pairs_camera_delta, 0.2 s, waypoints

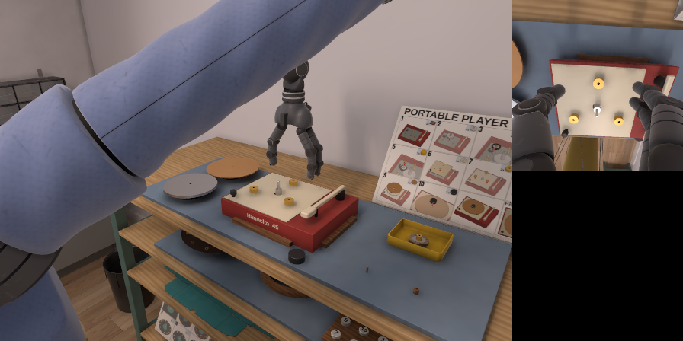R 104 -21 1005, 2 92 38, 75 24 -62, 119, tips 0 -70 180, 15 71 181, -15 71 181. Base. Camera 506, -3 -92 -39

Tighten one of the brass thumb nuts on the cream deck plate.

position x=+0 y=+0 z=+0 rotation rx=-0.1 ry=+0.0 rz=+0.0 grip=+34 thumb thumb_x=+0 thumb_y=-22 thumb_z=-4 index index_x=+0 index_y=+18 index_z=-3 middle middle_x=+0 middle_y=+20 middle_z=-3 | base forward=+0 left=+0 turn_left=+0.0
